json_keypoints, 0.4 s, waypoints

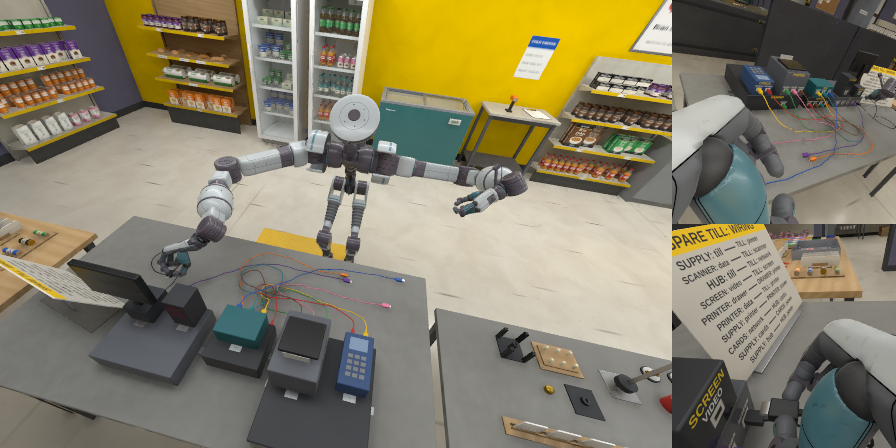R 940 -569 118, 59 -7 -81, -10 -99 2, 5, tips 25 39 133, 27 74 135, 9 56 78. L 442 520 346, -21 -74 -64, -97 26 1, 10, tips 24 -37 133, 26 -80 135, 9 -54 93. Base. Camera 1440 126 1013, -74 -9 -67, -20 98 9
{"right": {"points": [869.5, -559.9, 214.7, 941.4, -556.1, 117.9, 938.9, -581.2, 118.3], "thumb": [24.6, 39.3, 133.2], "index": [26.6, 74.4, 135.3], "middle": [8.8, 55.6, 78.3]}, "left": {"points": [467.2, 608.6, 423.2, 427.8, 524.3, 346.0, 456.5, 516.5, 345.6], "thumb": [24.2, -36.8, 133.2], "index": [25.9, -79.9, 135.5], "middle": [8.9, -53.9, 92.7]}, "base": [0.0, 0.0, 0.000]}

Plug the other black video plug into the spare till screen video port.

{"right": {"points": [904.1, -559.8, 203.8, 974.4, -562.1, 106.0, 971.7, -581.9, 106.6], "thumb": [26.8, 63.2, 120.3], "index": [31.6, 51.4, 121.3], "middle": [8.8, 55.3, 78.5]}, "left": {"points": [467.5, 608.4, 423.4, 428.0, 524.0, 346.3, 457.0, 516.1, 345.9], "thumb": [23.6, -36.5, 133.2], "index": [26.1, -80.3, 135.6], "middle": [8.9, -53.9, 92.8]}, "base": [0.0, -0.1, 0.000]}
